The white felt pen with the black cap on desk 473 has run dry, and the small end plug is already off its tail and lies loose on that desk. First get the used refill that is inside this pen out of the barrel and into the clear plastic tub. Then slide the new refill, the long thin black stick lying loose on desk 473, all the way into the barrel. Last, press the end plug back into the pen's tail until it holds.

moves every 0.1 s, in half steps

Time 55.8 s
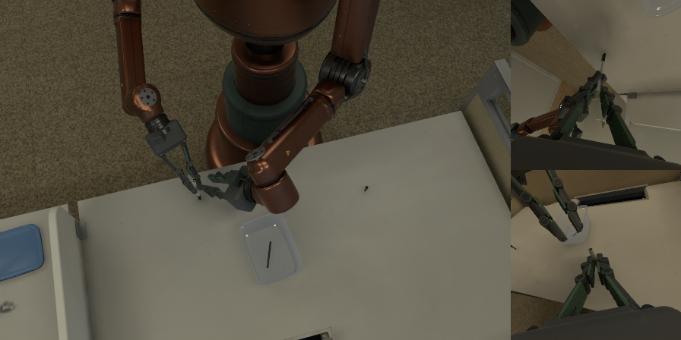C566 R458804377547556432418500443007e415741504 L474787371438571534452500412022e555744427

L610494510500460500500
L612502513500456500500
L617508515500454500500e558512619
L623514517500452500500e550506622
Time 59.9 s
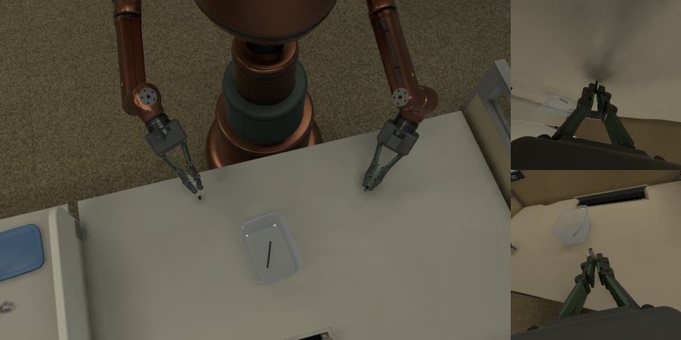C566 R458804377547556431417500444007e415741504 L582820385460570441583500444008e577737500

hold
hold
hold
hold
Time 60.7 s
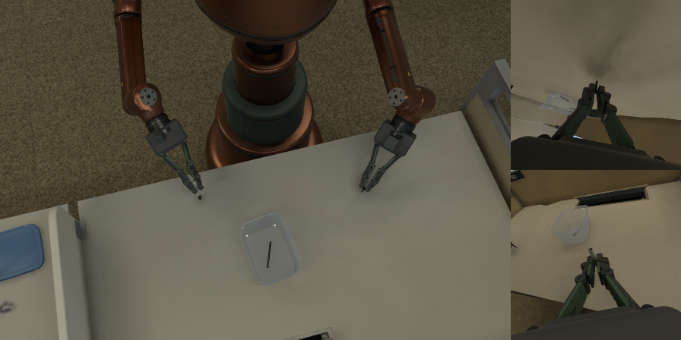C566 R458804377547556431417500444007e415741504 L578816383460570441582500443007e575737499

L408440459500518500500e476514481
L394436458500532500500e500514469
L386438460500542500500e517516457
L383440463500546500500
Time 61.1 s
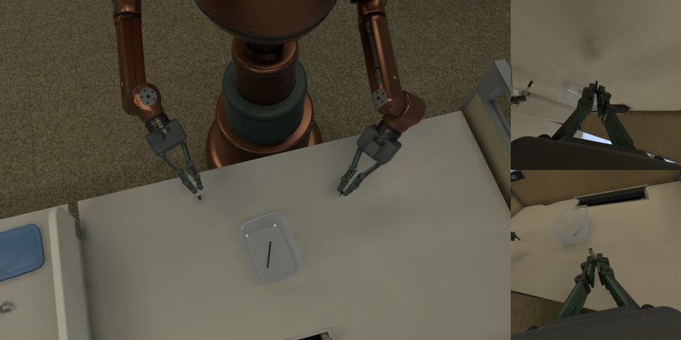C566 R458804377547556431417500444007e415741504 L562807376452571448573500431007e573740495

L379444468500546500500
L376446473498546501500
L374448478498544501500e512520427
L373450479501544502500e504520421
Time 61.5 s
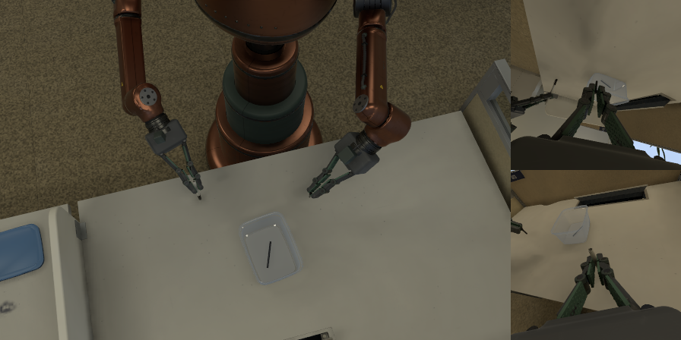C566 R458804377547556431417500444007e415741504 L537796370438570465548499412007e577743484

L371452480501544502500e498520413
L371454483500546500500e494518406
L371456486500546500500e489518402
L370458491500546500500e482514398
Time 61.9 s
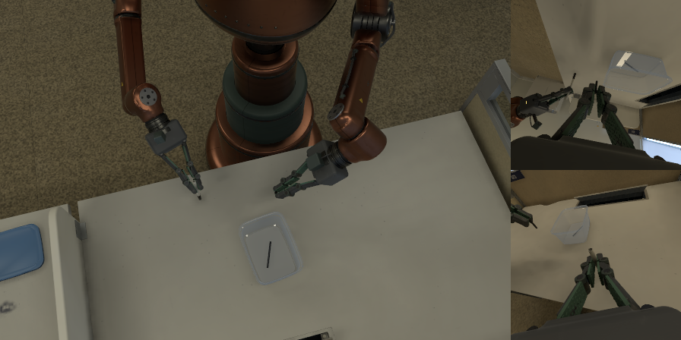C566 R458804377547556431417500444007e415741504 L515788367431571484523500403007e576746468

L370460494500546500500e474510394
L370464497501546502500e467506392
L374466499501546502500e460500390
L378472503500548500500e457496393
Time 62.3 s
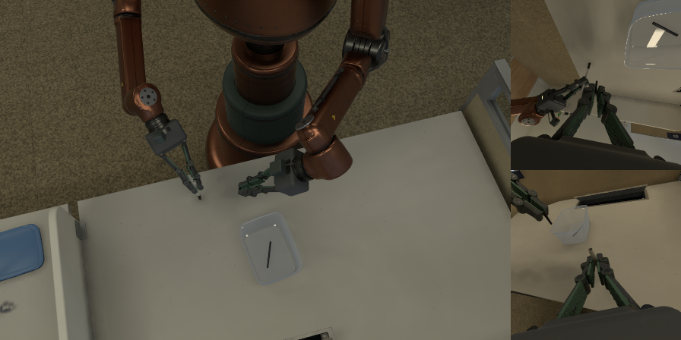C566 R458804377547556431417500444007e415741504 L492782366429570504495500400007e570748449

L386476507500548500500e452490396
L395482512500548500500e450486403
L405486517500548500500
L416492521500548500500
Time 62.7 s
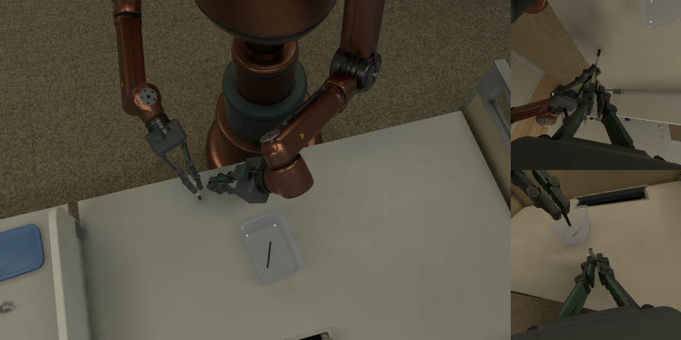C566 R458804377547556431417500444007e415741504 L473779368434571525466500406007e562746431

L427498525500546500500
L441506529500536500500
L456512529498526501500
L474520522
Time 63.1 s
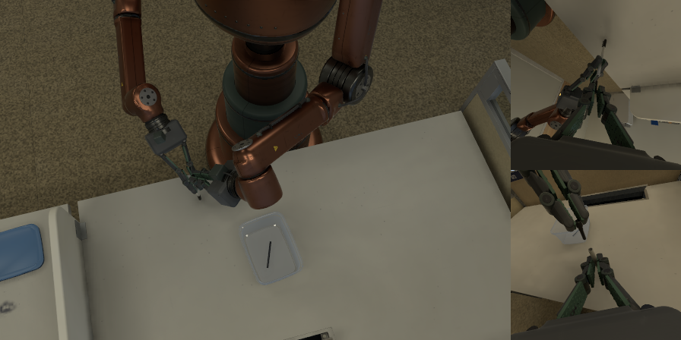C566 R458804377547556432417500444007e415741504 L463780373440571538446500416007e555742421

L488520510
L497516503
hold
hold
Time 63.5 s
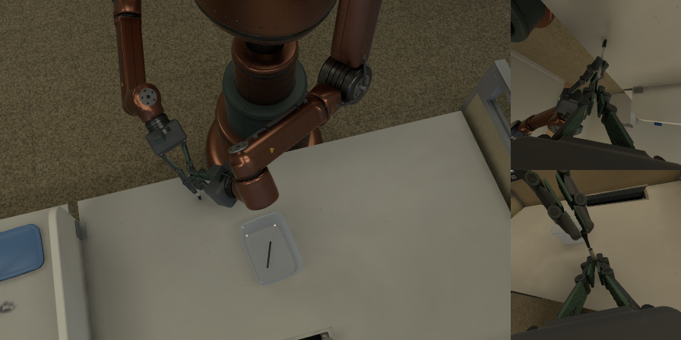C566 R458804377547556432417500444007e415741504 L462783373440570539445500416007e554742421

L501500502
hold
hold
hold
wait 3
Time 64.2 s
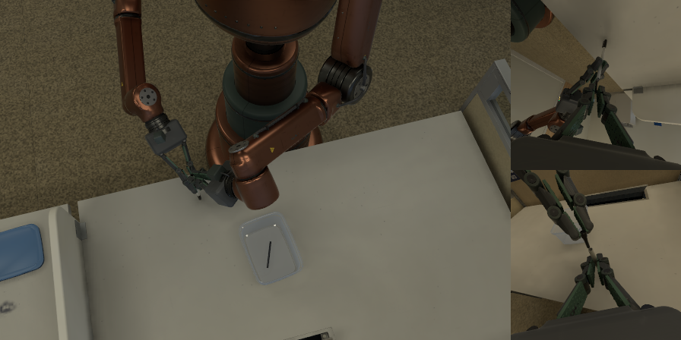C566 R458804377547556432417500444007e415741504 L462783374440571538446500416007e554742421

L500502500498500501500
L502504499495500504500
L502508499493500504500
L502508499
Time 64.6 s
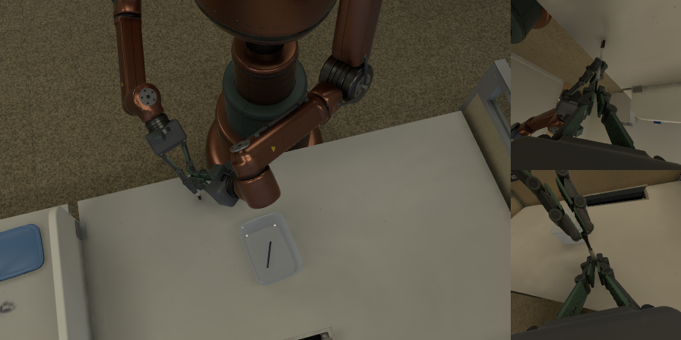C566 R458804377547556432417500444007e415741504 L463784373439571536446496416007e555743422

L500510500
L500510500498500501500
L500510500
L501506502
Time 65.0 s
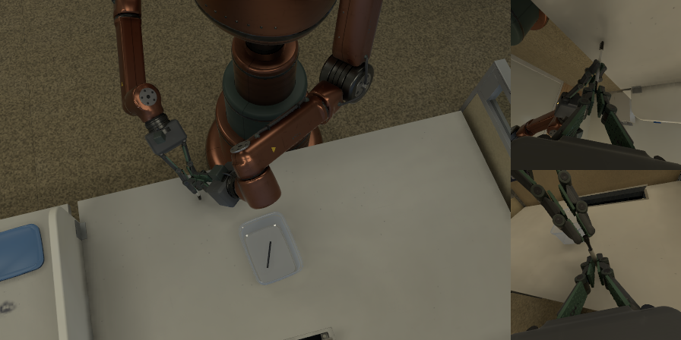C566 R458804377547556432417500444007e415741504 L463786373439571536446495416007e555743422

hold
hold
L500500500
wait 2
L500506500
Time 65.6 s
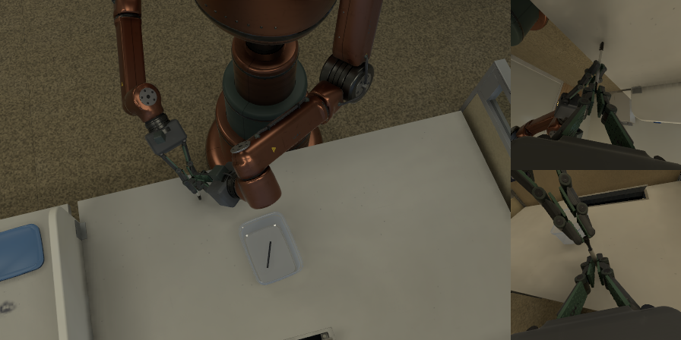C566 R458804377547556432417500444007e415741504 L463786373439571536446495416007e555743422

L500514500
L500522500e493502504
L498524501
L498524501
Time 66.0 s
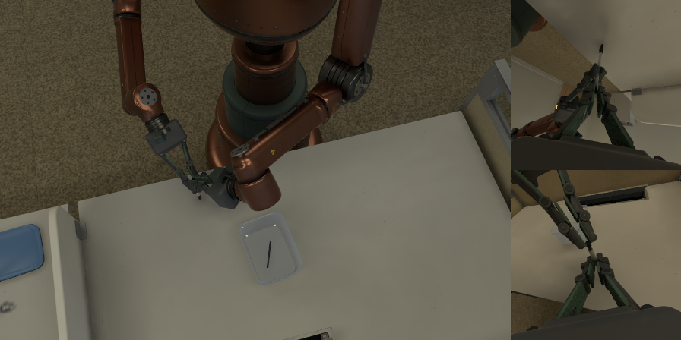C566 R458804377547556432417500444007e415741504 L463789373439570536445495416007e555743423

L498520501
L498518501
L500520500
L500522500
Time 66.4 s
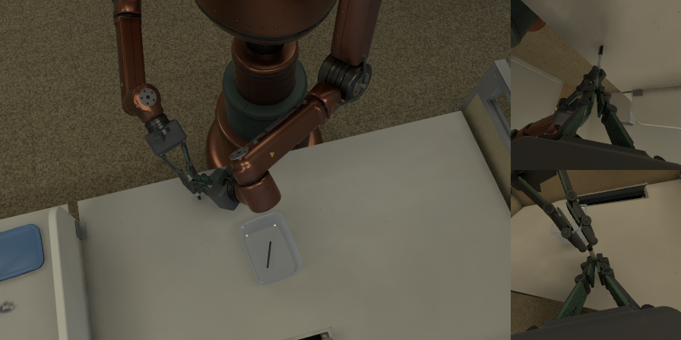C566 R458804377547556432417500444007e415741504 L462791374438570536445495416007e554743423

L500526500
hold
L501522502
L503516500
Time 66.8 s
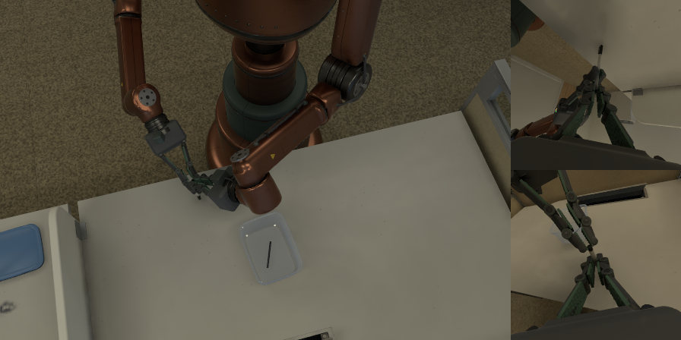C566 R458804377547556432417501444007e415741504 L462792373437569537445495417007e554743423

L503508500
L503500500
L503492500
L503492500
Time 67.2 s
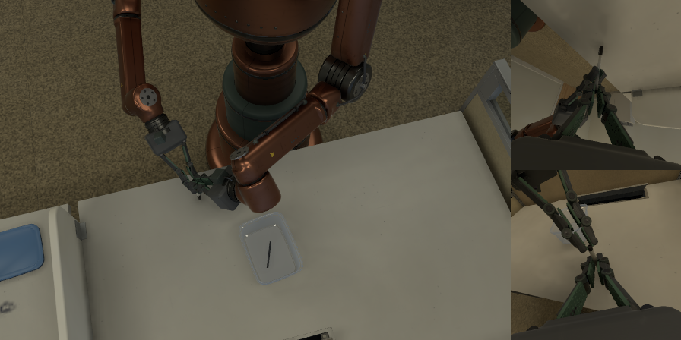C566 R458804377547556432417500444007e415741504 L462791373439570536446495416007e555743423

hold
hold
hold
R500500500500500500538
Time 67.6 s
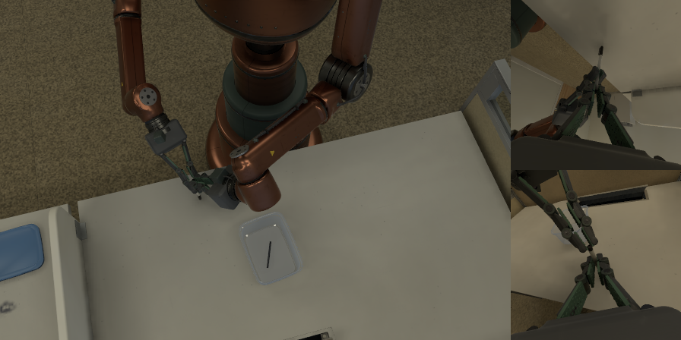C566 R458803377547556431417500444007e415741504 L463791373439571536446495416007e555743423

hold
hold
hold
hold
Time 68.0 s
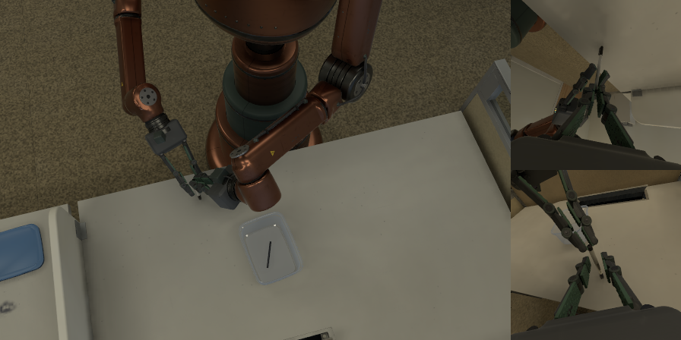C566 R458804377547556431417500444027e415741504 L463790373439571536446495416007e555743423

hold
hold
hold
R498500504500500500540
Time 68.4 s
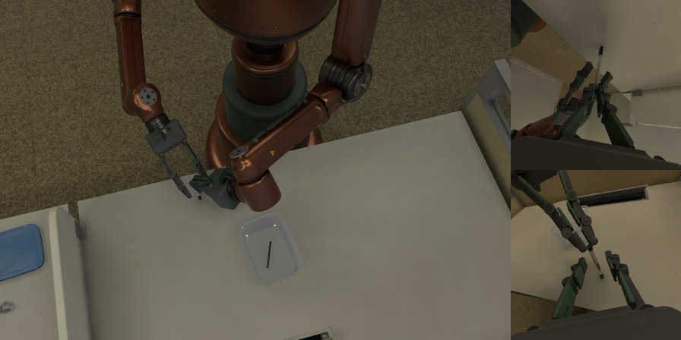C566 R458804377547556431417500444045e415741504 L463790373439571536446495416007e555743423

R489498517500500500540
R477496535500500500540 L504496502
R461488559500500500540 L519484510
R449478576500500500540 L539470522499500498500
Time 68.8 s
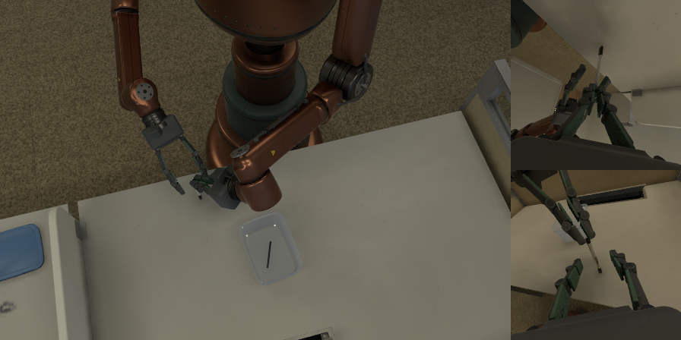C566 R456803380547556431417500444064e412740509 L463790374439571536446495416007e556743423

R441462586500500500540 L563462531493504495500
R443452587500500500540e456476594 L578464534484508490500e559508536
R444442583500500500540 L584474532475514482500e561506532
R447440581500498500540 L581484528469516476500
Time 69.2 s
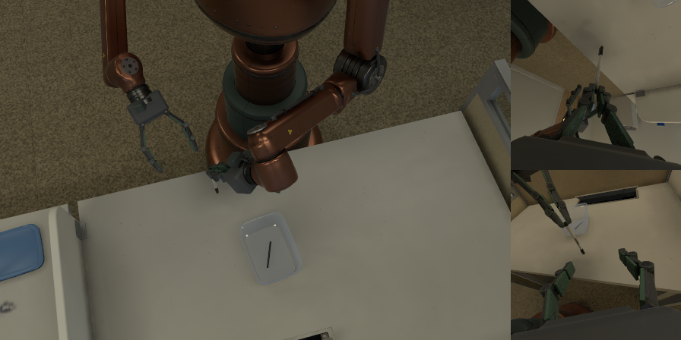C566 R445795397546556431417500444104e403736526 L476784379444577531442491419007e566745430

R454442570499498498534 L579492525465518474500
R464452556 L580500524464516473500
R479468534 L585506523464516473500
R490484516500500500500 L586510522465516474500
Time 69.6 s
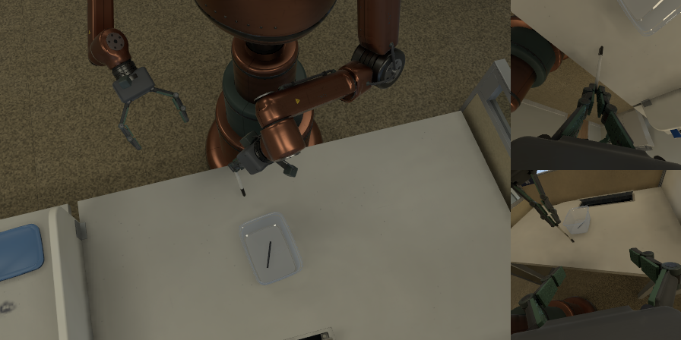C566 R438787407547556432417500444135e397730537 L488783383458589520434485426007e577744434

L586514519465518474500e570488530
L588518518464518473500e571486535
L589522519463518474500
L591526518463516474500
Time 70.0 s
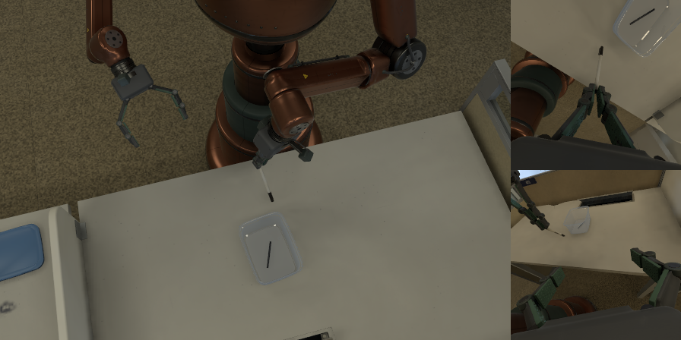C566 R437786408547556432417500444138e397730538 L505786387477597500423481439007e590742440

L591530518463516474500
L591534515464516473500
L588536515464516473500
L586538512464516473500
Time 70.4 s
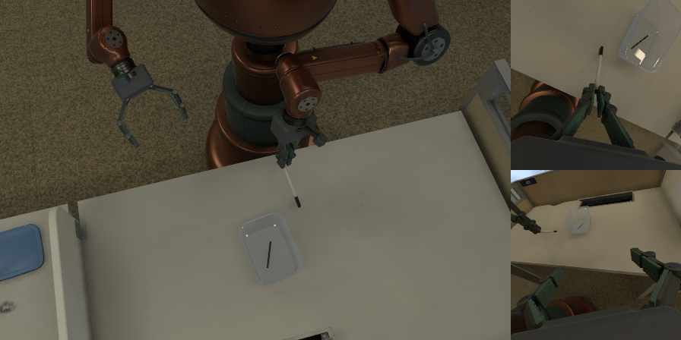C566 R437786408547556432417500444138e397730537 L521792390492598480415482451007e603737447

L584540510463516474500e558468548
L583542509463518474500
L580542509463518474500
L576544507461516472500
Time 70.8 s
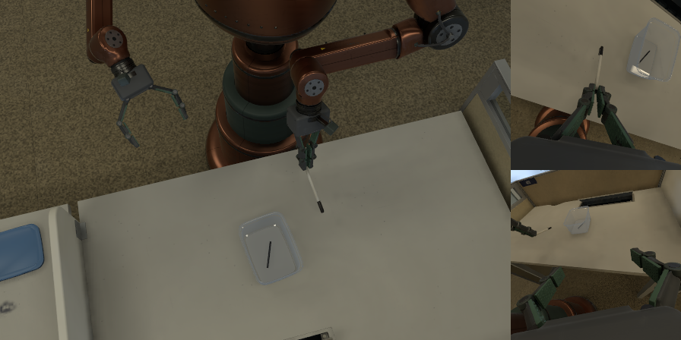C566 R437786408547556432417500443138e397730537 L534798392503592461408487462007e613731455

L572546505461516472500
L567548502463516474500
L564550501465516477500
L564554499469516479500
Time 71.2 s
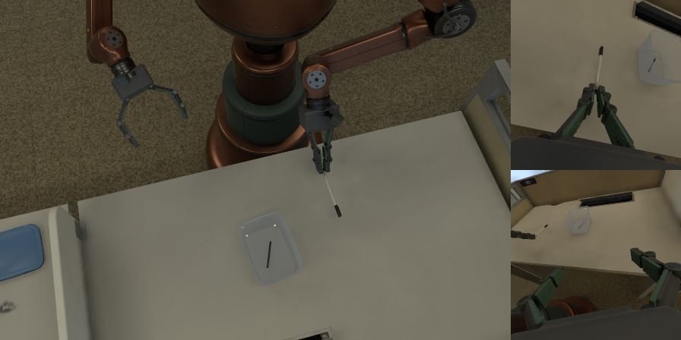C566 R437786408547556432417500444138e397730537 L548807392513578439403496474007e618728460

L560562494480510485500
L555564491
L539556491
L525544492500500500500
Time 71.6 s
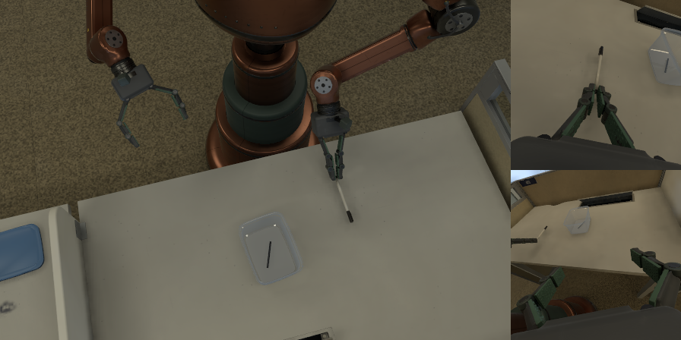C566 R437786408547556432417500444138e397730537 L558818391515571431402500479007e619727460

L512530495
L503522497
L500512500
hold
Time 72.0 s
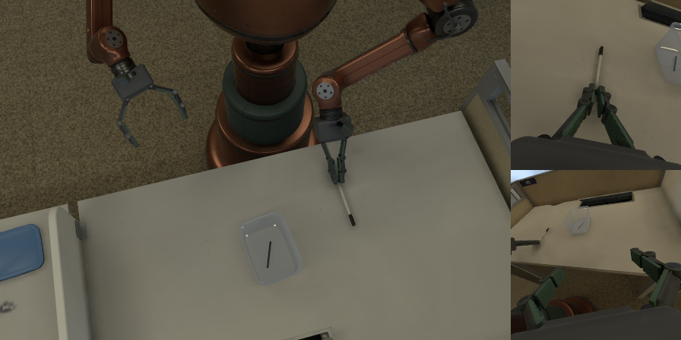C566 R437786408547556432417500444138e397730537 L559823391515571431402500479007e618727459

hold
hold
L500500500500500500519
hold
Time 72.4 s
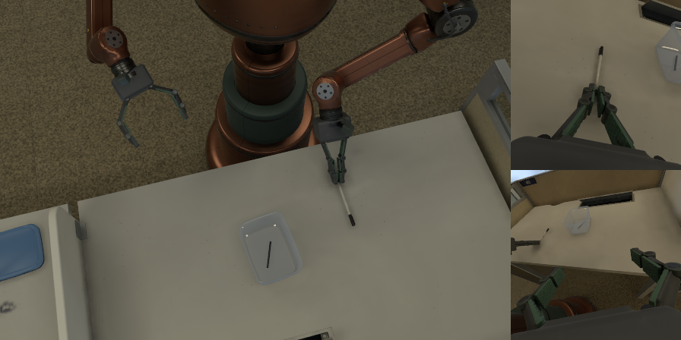C566 R437786408547556432417500444138e397730537 L559823391515571431402500479008e618727459

hold
hold
hold
hold
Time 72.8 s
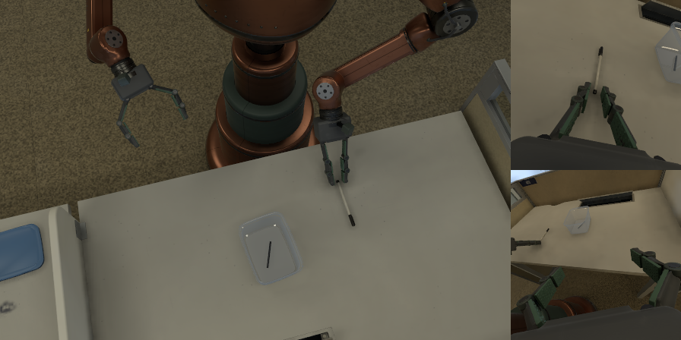C566 R437786408547556432417500444138e397730537 L559823391515571431402500479026e618727459

L500490500500500500540
L500472503500500500540
L501442510500500500540
L498416523500500500540
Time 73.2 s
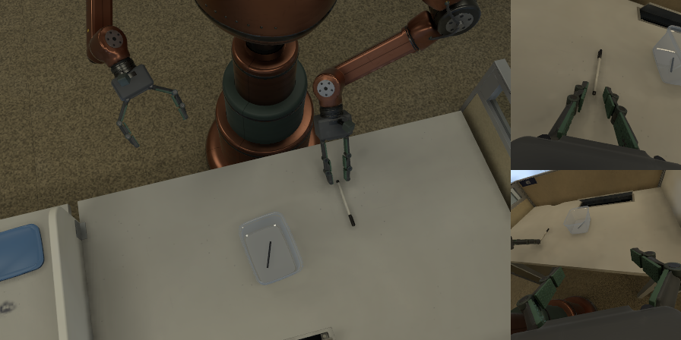C566 R437786408547556432417500444138e397730537 L559820391515571431402500479037e620726460

L499402533500500500540
L498402538500500500540
L499424533
L500456518
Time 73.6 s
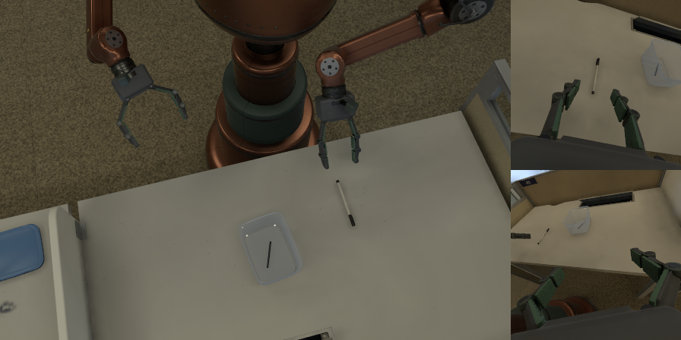C566 R437786408547556432417500444138e397730537 L559804397514572432402500479072e626720464

hold
hold
hold
hold
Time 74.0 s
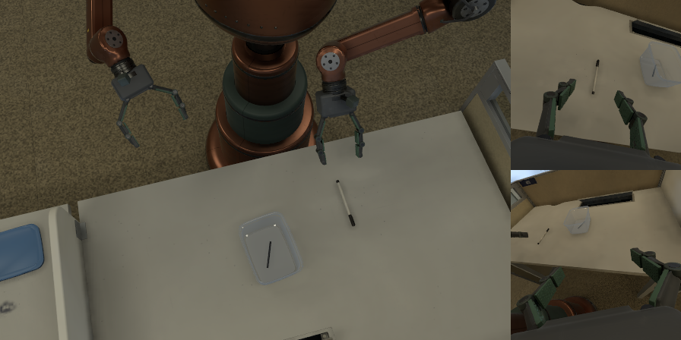C566 R437786408547556432417500444138e397730537 L559800398515571431402500479089e626719465

hold
hold
hold
hold
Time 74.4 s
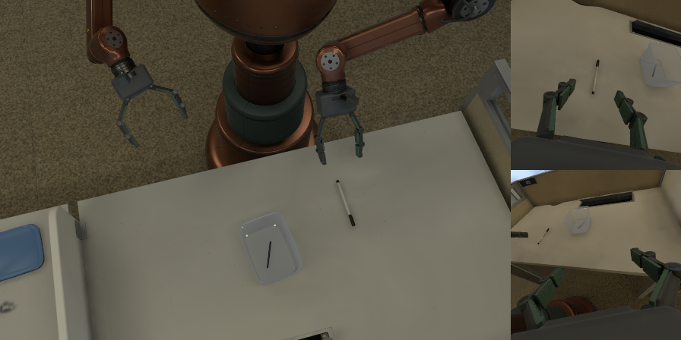C566 R437786408547556432417500444138e397730537 L559800398515571431402500479089e626719465

hold
hold
hold
hold
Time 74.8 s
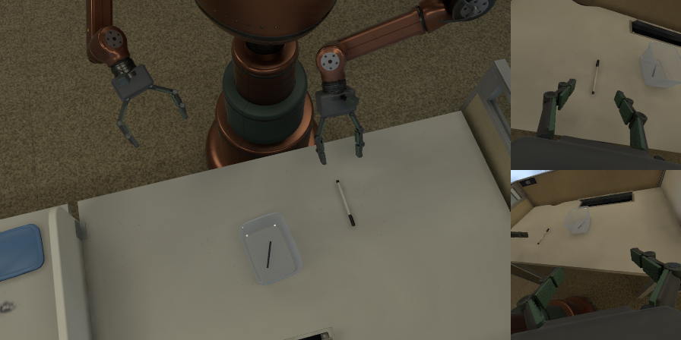C566 R437786408547556432417500444138e397730537 L559800398515571431402500479089e626719465

hold
hold
hold
hold
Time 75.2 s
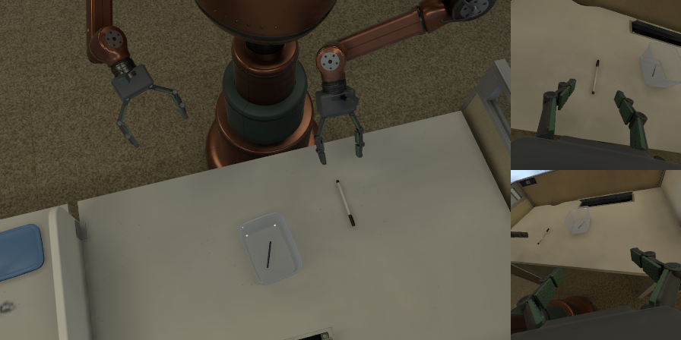C566 R437786408547556432417500444138e397730537 L559800398515571431402500479089e626719465

done
